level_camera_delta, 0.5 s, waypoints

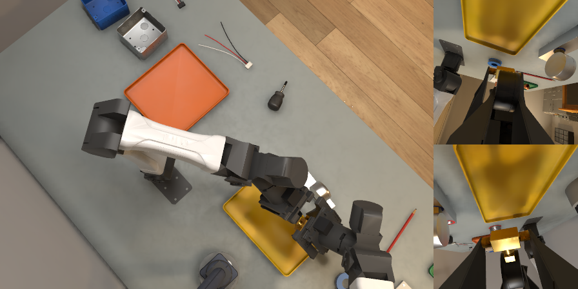R 204 1067 41, -61 68 40, -59 -6 -80, 59. L 160 1023 79, 57 67 -48, 61 5 79, 26. Camera 1970, 0 98 22, 100 0 0

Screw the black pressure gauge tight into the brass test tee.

R500500500500500500490 L500499498570579442490
